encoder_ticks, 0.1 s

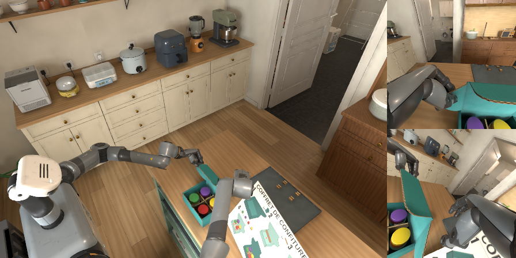R joints 76 62 -73 86 95 -39 3, 721 -157 237, 7 16 -98, 80 58 15, 56, tips 17 10 124, 27 83 124, 6 83 124, -16 83 121. L joints 47 48 -52 101 33 -54 96, 690 74 189, 19 -55 -82, -95 -32 0, 0, tips 17 -38 123, 24 -51 125, 6 -52 123, -13 -52 121. Torso joints 731. Base. Camera 212 -570 1162, 43 61 -66, 79 -61 -5
2915,2750,1218,3022,3131,1599,2085,56,17,10,124,27,83,124,6,83,124,-16,83,121,2587,2591,1452,3195,2421,1430,3140,0,17,-38,123,24,-51,125,6,-52,123,-13,-52,121,731,0,0,2048

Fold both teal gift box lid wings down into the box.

2899,2702,1243,2942,3226,1545,1938,56,17,10,124,27,82,124,6,83,124,-16,82,121,2588,2592,1452,3197,2422,1426,3140,0,21,-62,113,23,-39,119,6,-48,121,-12,-43,116,731,0,0,2048
